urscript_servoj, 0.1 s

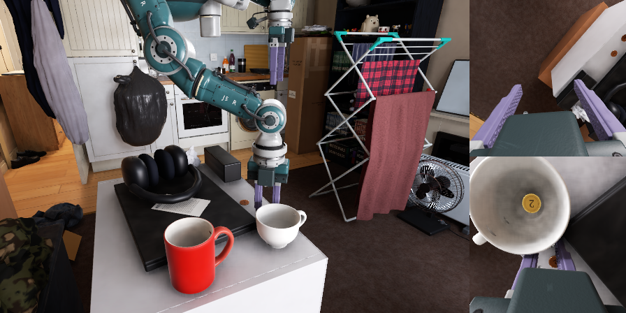R joints 18 4 -19 50 10 -66 96, 304 -174 864, 0 0 -100, -99 -11 0, 23. L joints 65 48 -81 131 71 -93 81, 241 145 1128, 0 0 -100, 0 -100 0, 80. Torso joints 806. Camera 425 -673 1214, -34 86 -37, 93 36 -1
servoj([0.3094, 0.0768, -0.3241, 0.8684, 0.1814, -1.1485, 1.6695]) # right
rq_move(181) # right
servoj([1.1284, 0.8393, -1.4187, 2.2905, 1.2312, -1.6252, 1.4192]) # left
rq_move(0) # left
set_torso([0.806])

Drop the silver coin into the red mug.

servoj([0.2599, 0.0908, -0.3240, 1.0259, 0.1726, -1.2522, 1.6942]) # right
rq_move(197) # right
